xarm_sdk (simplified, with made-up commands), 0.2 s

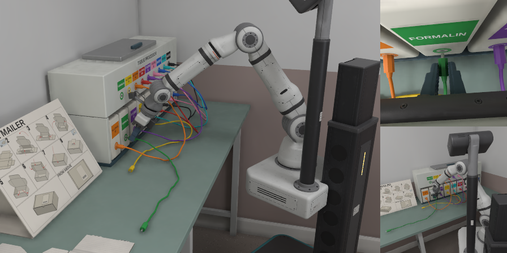R 515 455 66, 44 25 -86, 48 -88 -1, 14. Base. Camera -762 1444 713, 65 -67 -35, -71 -70 0
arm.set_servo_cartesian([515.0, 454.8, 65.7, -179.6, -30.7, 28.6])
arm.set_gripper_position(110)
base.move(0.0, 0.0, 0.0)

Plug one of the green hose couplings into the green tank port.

arm.set_servo_cartesian([518.5, 457.0, 65.4, -179.6, -30.7, 28.6])
arm.set_gripper_position(0)
